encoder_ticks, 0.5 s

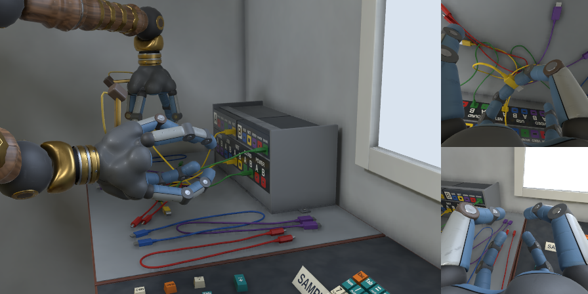R joints 81 86 -137 131 -58 -52 -100, 640 -303 1011, 96 25 -8, 12 -70 -70, 55, tips 0 -37 178, 37 0 179, 0 37 178, -37 0 179. L joints -63 86 96 110 -84 -85 -81, 631 146 963, 0 0 -100, -83 55 0, 9, tips 0 14 161, 117 0 176, 0 -15 161, -116 0 177. Torso joints 347. Base. Camera 460 -1056 1209, 27 93 -23, 96 -29 -3
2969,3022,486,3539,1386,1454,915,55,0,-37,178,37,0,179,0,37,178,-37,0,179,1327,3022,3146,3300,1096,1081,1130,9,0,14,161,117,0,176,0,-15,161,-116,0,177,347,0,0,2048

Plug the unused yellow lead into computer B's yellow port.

2969,3023,488,3540,1387,1454,914,55,0,-37,179,37,0,179,0,37,178,-37,0,178,1348,3140,3237,3300,1013,1209,1126,0,0,-1,149,116,0,177,0,9,142,-116,0,177,346,0,0,2048
